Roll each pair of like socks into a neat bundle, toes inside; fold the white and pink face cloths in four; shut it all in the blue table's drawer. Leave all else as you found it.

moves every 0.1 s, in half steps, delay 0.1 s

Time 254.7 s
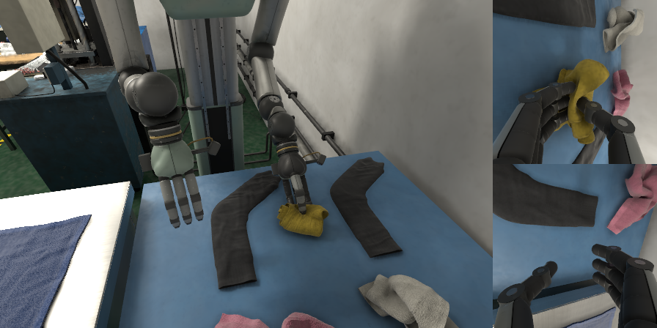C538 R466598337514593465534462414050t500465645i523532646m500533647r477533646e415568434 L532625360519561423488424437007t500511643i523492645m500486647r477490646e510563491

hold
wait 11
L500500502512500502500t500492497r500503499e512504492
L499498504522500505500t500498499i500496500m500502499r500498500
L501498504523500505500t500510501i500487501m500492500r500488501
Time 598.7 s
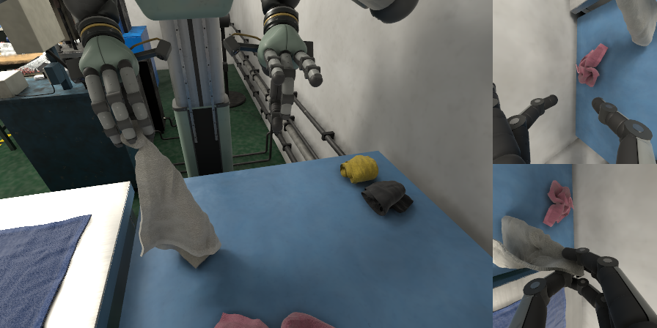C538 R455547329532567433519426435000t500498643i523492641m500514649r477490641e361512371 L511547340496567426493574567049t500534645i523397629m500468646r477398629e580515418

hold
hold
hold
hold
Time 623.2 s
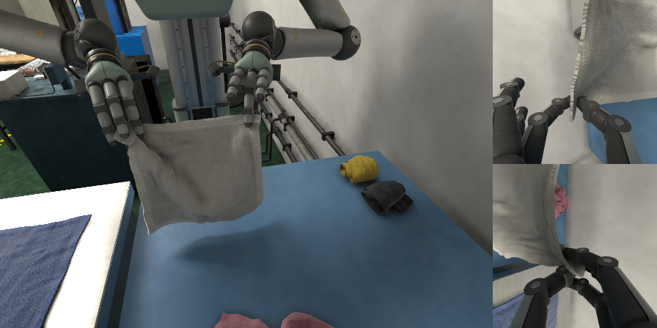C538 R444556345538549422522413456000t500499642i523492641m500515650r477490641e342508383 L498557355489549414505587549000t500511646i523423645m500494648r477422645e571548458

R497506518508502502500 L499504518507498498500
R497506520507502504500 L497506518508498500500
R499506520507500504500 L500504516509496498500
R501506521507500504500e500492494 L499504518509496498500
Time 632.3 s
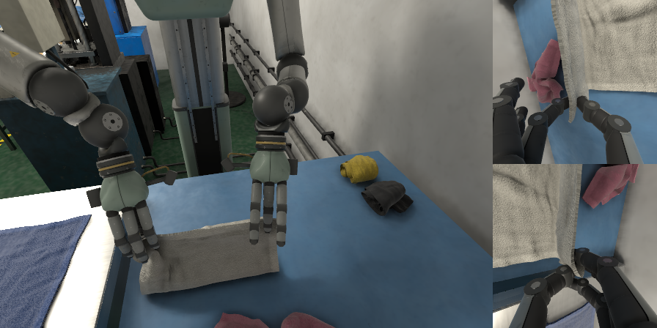C538 R447603316522583448533443424000t500499642i523492641m500515650r477490641e365505366 L507603331495583444507556582000t500511646i523423645m500494648r477422645e534565450

R494530523496498499500 L497532526496502501500
R493530525496498499500 L497532528496502501500
R491528527496498499500 L497528528496502501500
R490524528495498497500 L496524530494502500500
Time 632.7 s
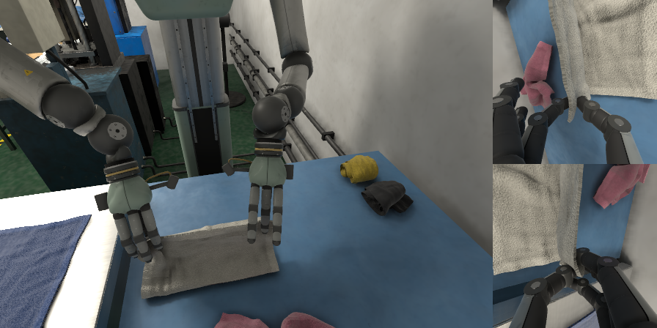C538 R446610321523581446533441426000t500499642i523493642m500515650r477490641e363508368 L506610336493581442508559581000t500511646i523423645m500494648r477422645e538564456

R489522532495498497500 L495522534
R489520534494498498500e492510508 L494522538494500500500
R490520537494498498500e494510507 L493518535494502500500
R491520535495500497500e494512509 L494520536494502500500
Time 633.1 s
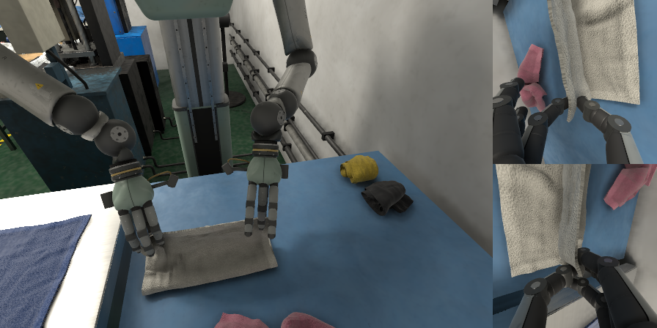C538 R444615328526578444533438429000t500499642i523493642m500515650r477490641e361511370 L504615343493578438509562578000t500511646i523423645m500494648r477422645e543563463

R489518532495500497500e494512509 L495518532494500500500
R492510521 L496512522
hold
hold
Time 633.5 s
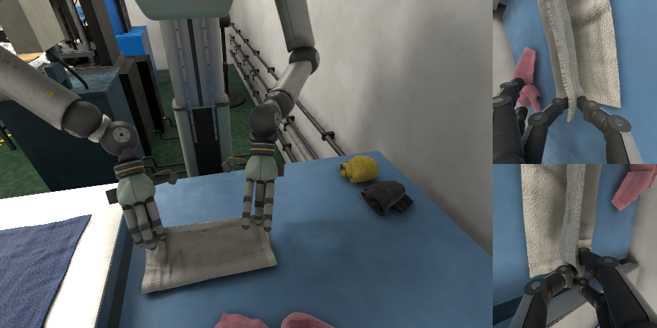C538 R443617332527577442532436430000t500499642i523494642m500515650r477490641e360513371 L503618347492577436509564576000t500511646i523423645m500494648r477422645e545563467

R500498500
hold
R499498502 L501498502
R498506506 L502506507500502500500
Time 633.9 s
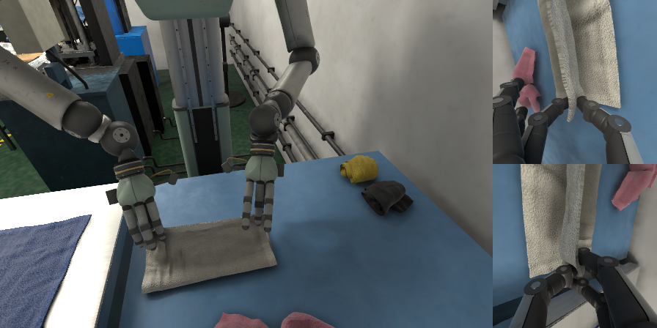C538 R443618332527577442532436430000t500499642i523494642m500515650r477490641e360513371 L503618347492577436509564576000t500511646i523423645m500494648r477422645e545563467

R497516512 L501514511498502499500
R494520513 L501518513498502499500
R494520513 L501518513498502499500
R495520511 L503518511498502501500
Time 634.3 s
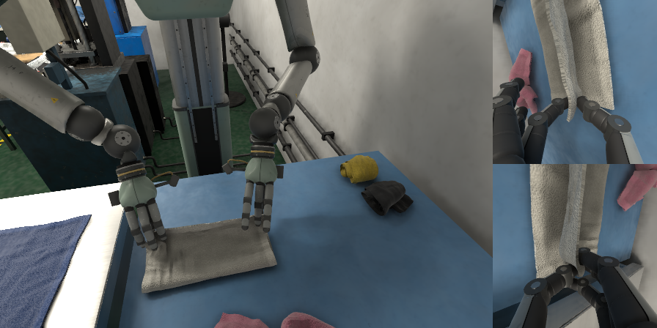C538 R442622334527577442532436430000t500499642i523494642m500515650r477490641e361515372 L503621349492576435510565575000t500511646i523423645m500494648r477422645e546563469

R494522509 L503520511498502501500
R494522509e499522512 L504520509498502501500
R494520509e496524515 L502516507498504499500
R495512505 L503510505498502499500
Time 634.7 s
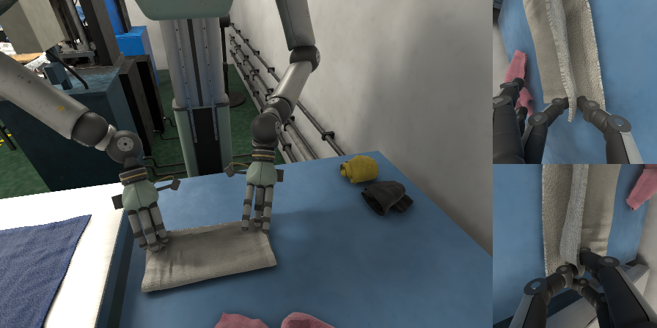C538 R442627336527577442532436430000t500499642i523495643m500515650r477490641e361520374 L503626351489575434511567574000t500511646i523423645m500494648r477422645e546562470

hold
hold
hold
R500498500t500514491i500499499m500479491r500502501 L502496501t500477487i500497499m500535476r500498498
R502496501t500500497i500510501m500490494r500513504 L502494501t500490494i500489494m500517489r500489494
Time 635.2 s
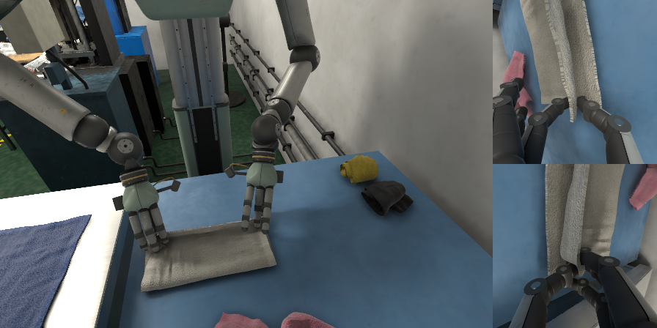C538 R442627336527577442532436430000t500499642i523495643m500515650r477490641e361520374 L503626351489574434511567573000t500511646i523423645m500494648r477422645e546562470

R501494502t500484502i500515503m500502497r500523506 L502494501t500505498i500482490m500495497r500482489
R501492502t500478503i500520503m500506497r500527505 L502492501t500511499i500484490m500487498
R502490501t500476504i500521503m500507498 L500490500t500513500i500487491m500485499r500487491
R502490501t500485502r500512501 L499490502i500489492r500490492
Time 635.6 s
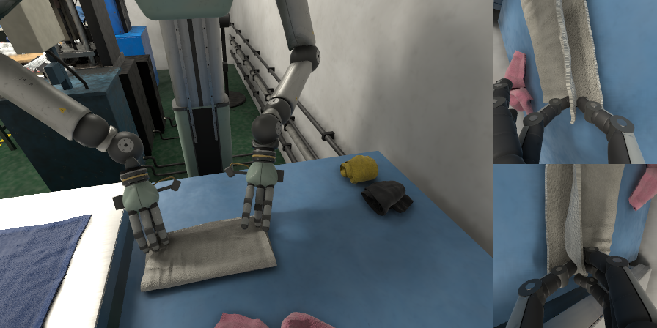C538 R442626336527577442532436430013t500486644i523510645m500517647r477512646e361520374 L503625351490574434511567573011t500515644i523406636m500487646r477406636e546562470

R499492502t500490501i500508501m500503500 Lt500505501m500495501
Rt500492500 L499496502t500501500
R499496504t500494501 L499494502m500501500r500498498
R498492506t500495501r500501500 L500490506t500499500
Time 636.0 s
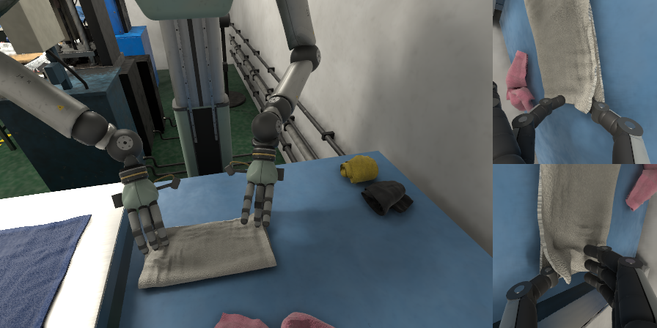C538 R442625336527577442532436430027t500477644i523521647m500521646r477520647e360519374 L503624351490574434511567573026t500523645i523398629m500479647r477398630e547562471

R496488514 L500488516
R494486523 L500488525
R490482528t500501500 L500484531
R488478530t500503500 L503478534
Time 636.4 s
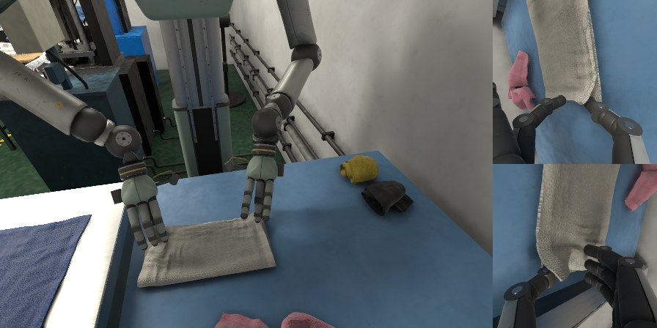C538 R441623339527577442532436430031t500473645i523521647m500521646r477521647e357518375 L503622355489574434511567573025t500522645i523397629m500480646r477398629e548561475

R487472532t500504500e482484504 L503472536
R487464532 L503466534
R489448526 L506452531
R490436520 L506436522e527486516
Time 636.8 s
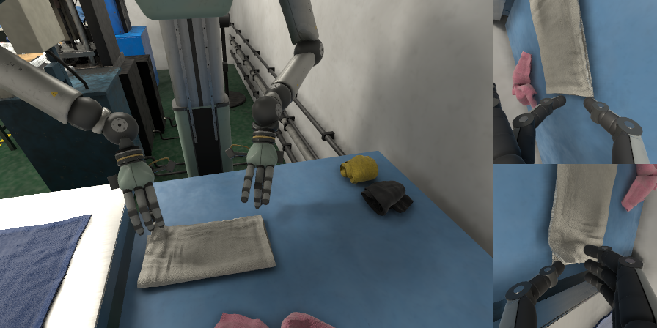C538 R438616346527577442532436430027t500476645i523521647m500521646r477521647e352514377 L504615362490574434511567573025t500522645i523397629m500480646r477398629e552558481

R494426509e467460506 L507426512
R496424501e472460505 L507426504
R499450498 L504452499
hold
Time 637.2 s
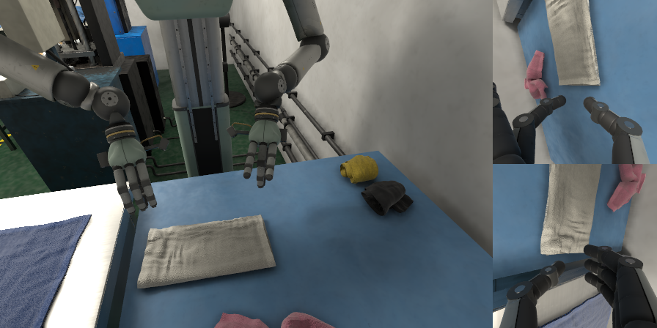C538 R437601347527577442532436430027t500477645i523521647m500521646r477521647e345506378 L506600364490574434511567573025t500522645i523397629m500480646r477398629e556556481

hold
R499500502
L499498502
hold
R506500500501492504500t500497500i500503500m500503500r500503500 L505496497
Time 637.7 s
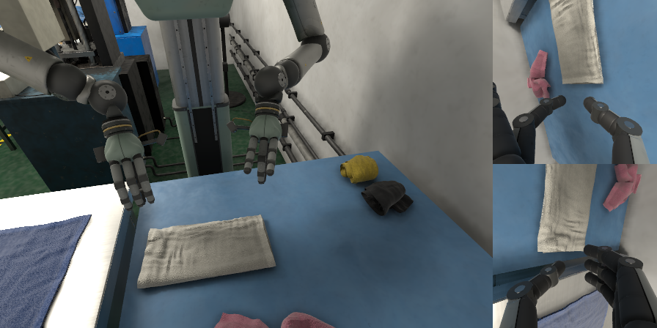C538 R437600347527577442532436430027t500477645i523521647m500521646r477521647e345506378 L506600364490574434511567573025t500522645i523397629m500480646r477398629e556556481

R518502496504482509500t500493500i500507500m500507500r500507500 L515494490
R527502493505476512500t500490500i500510500m500510500r500510500 L522492481502500501500
R529502491507472512500t500488500i500511500m500511500r500512500 L525492478502498501500
R527504491508472515500t500490500i500510500m500510500r500510500 L524490480
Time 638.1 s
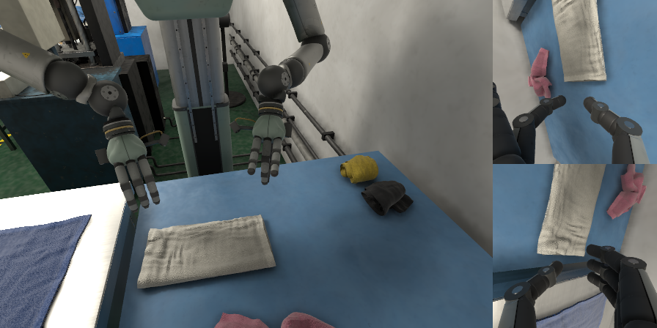C538 R441601346529580448546440434040t500471645i523528647m500528647r477528647e349505375 L509598360490575434511567574025t500522645i523397629m500480646r477398629e556557479

R527504493508472515500 L524490482
R527502493507472514500e539482469 L524490482502498499500
R525502492507472514500e539480469 L524490482
R525502492508474515500 L522490481
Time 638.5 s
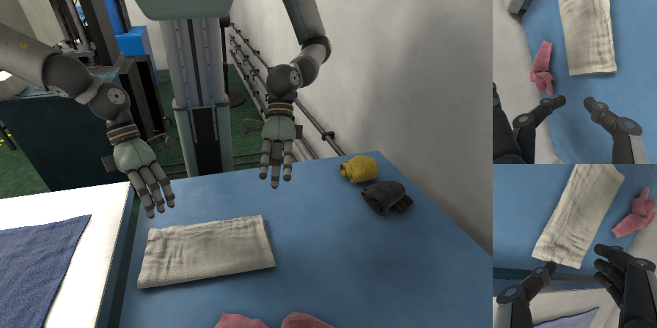C538 R446602344530586459565450443055t500463645i523536647m500536647r477536647e357501369 L514597356491576435510566575025t500522645i523397629m500480646r477398629e556557475

R527502493508474515500 L522492481
R529502491507472512500 L522490479502498501500
R527504491507472512500 L524488480
R527504493507472514500 L522490481
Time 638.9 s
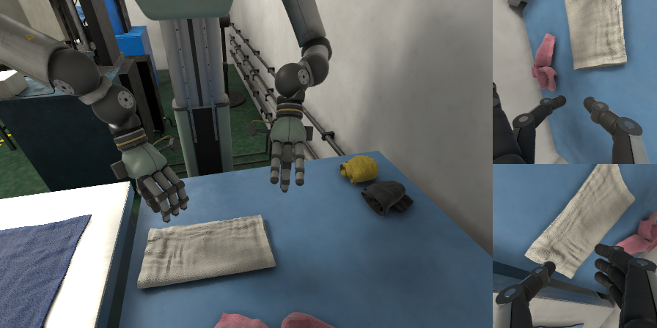C538 R452603341528591470580460455056t500463645i523536647m500536646r477536647e367499363 L519595351491576436509565575025t500522645i523397629m500480646r477398629e555558470

R527502493507472514500 L522490481
R529504491507472514500e560484477 L522492479502498499500
R529510491508474515500 L523494477
R529516491508474515500 L518496478502498501500
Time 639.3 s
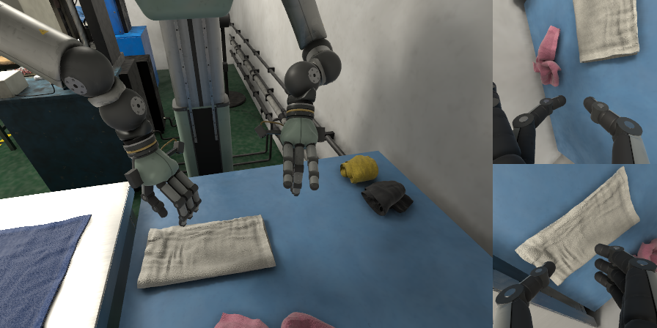C538 R458605340523595481591472471056t500463645i523536647m500536646r477536647e379497359 L524593346492577437509564576025t500522645i523397629m500480646r477398629e555558465

R531518492507472512500 L519498476502496501500
R531518492507472512500 L518498478
R529518491507472514500 L518498478501496498500
R531518492507472514500 L516498478
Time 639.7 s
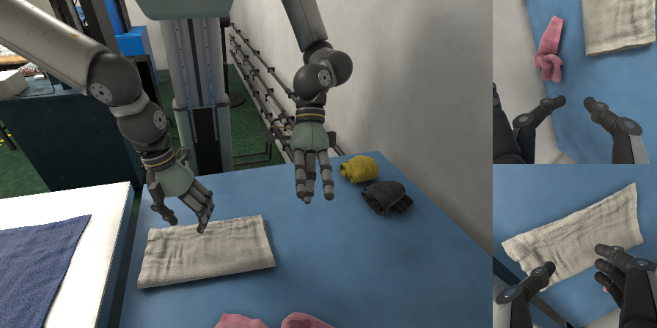C538 R465609337516598491598483489056t500463645i523536647m500536646r477536647e394497357 L528593341493578437507563577025t500522645i523397629m500480646r477398629e555558459

R531518492507474514500 L517498476502498501500
R529520491507474514500 L519498476502498501500
R529520491507472512500 L519496476502496499500
R522528494506478510500 L516498478
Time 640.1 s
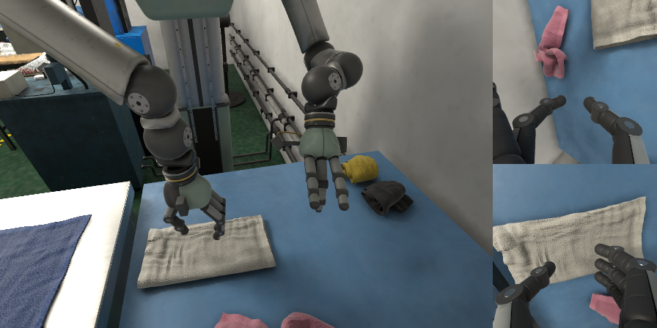C538 R471613335506600499599494509056t500463645i523536647m500536646r477536647e411499358 L533594335495578438506562578025t500522645i523397629m500480646r477398629e554558453

R511544499 L512500480
R499542502 L504500486
R495522503
hold
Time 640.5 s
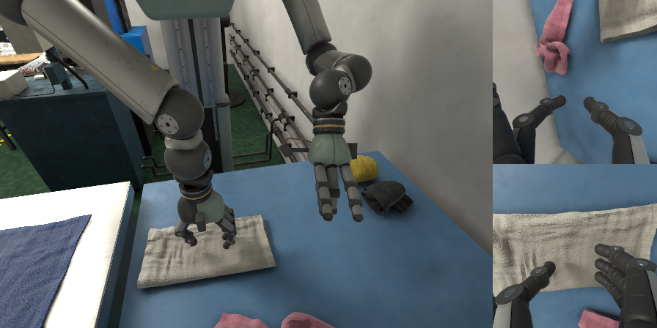C538 R474621334503600501599497516056t500463645i523536647m500536646r477536647e418505360 L535594331496579439505561579025t500522645i523397629m500480646r477398629e554557450

hold
L499498502
hold
hold
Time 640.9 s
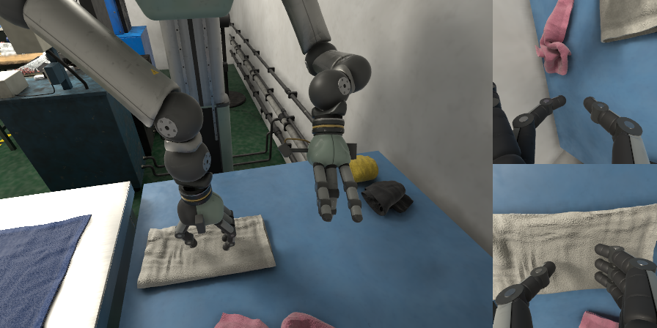C538 R474621334503600501599497516056t500463645i523536647m500536646r477536647e418505360 L535594331496579439506562579025t500522645i523397629m500480646r477398629e554557450

R496498499 L498498499
hold
hold
hold
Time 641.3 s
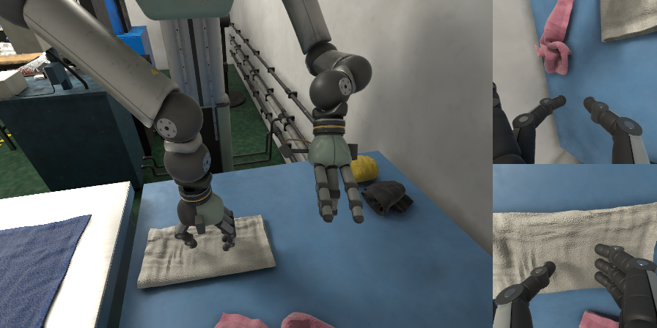C538 R474621334503600501599497516056t500463645i523536647m500536646r477536647e418505360 L535594331496579439505562579025t500522645i523397629m500480646r477398629e555557450

R492508500
R486518496
R488522499
R496520501
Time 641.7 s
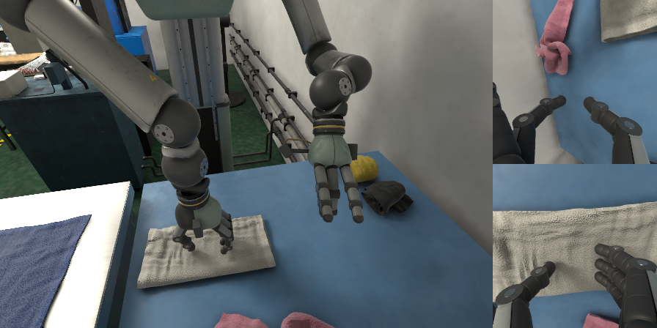C538 R472625333503600501599497516056t500463645i523536647m500536646r477536647e418507361 L535594331496579439505562579025t500522645i523397629m500480646r477398629e554557450

R498516501e515508506
R498512501
R498506501t500499500
R497506503
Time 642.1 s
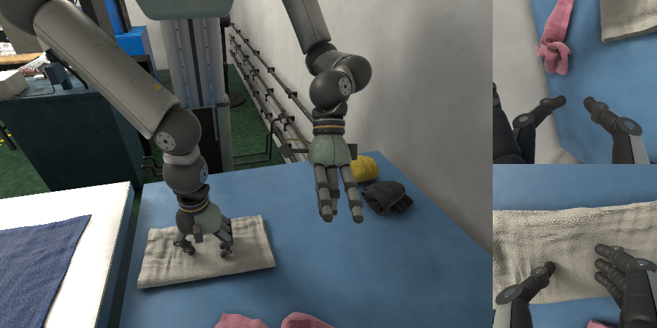C538 R472627333503600500599497516056t500463645i523536647m500536646r477536647e419508362 L535594331496579439505562579025t500522645i523397629m500480646r477398629e554557450

hold
hold
R499506504499500504500t500498500
R499506504498500508500
L498498501
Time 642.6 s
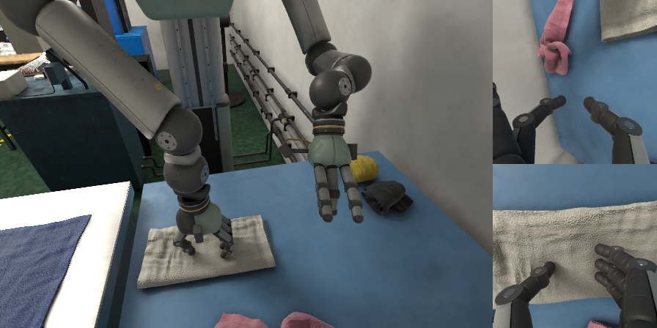C538 R472627333501600500599499516056t500462645i523536647m500536646r477536647e422508362 L535594331496579439506562579025t500522645i523397629m500480646r477398629e554557450

Rr500501500
hold
hold
R497504503501500502500t500503500i500497500m500497500r500497500
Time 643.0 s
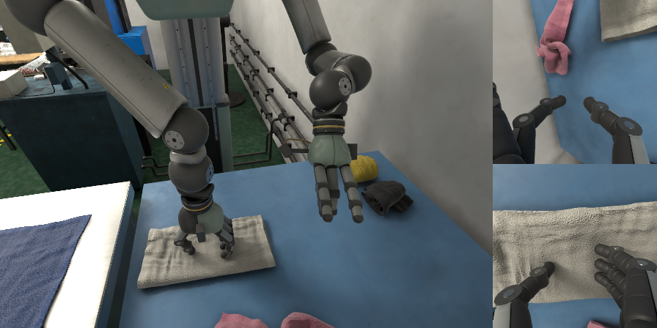C538 R472627333500600499599500516056t500462645i523536646m500536646r477536646e422508362 L535594331496579439505562579025t500522645i523397629m500480646r477398629e554557450

R497504503501500504500t500505500i500495500m500495500r500495500
hold
Rt500505500i500495500m500495500r500495500
R493506502499500502500t500505500i500495500m500496500r500496500
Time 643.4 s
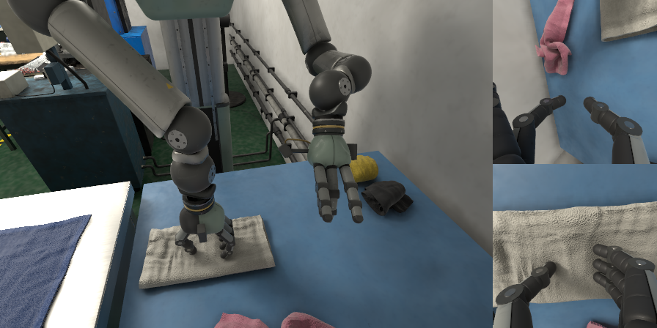C538 R473627333499600500599501516050t500465645i523533646m500533646r477533646e423508363 L535594331496579439505562579025t500522645i523397629m500480646r477398629e554557450

Rt500505500i500495500m500496500r500496500
Rt500502500i500499500m500500501r500499500
Rt500509498i500496499m500496499r500495499
Rt500518494i500491498m500491498r500490498
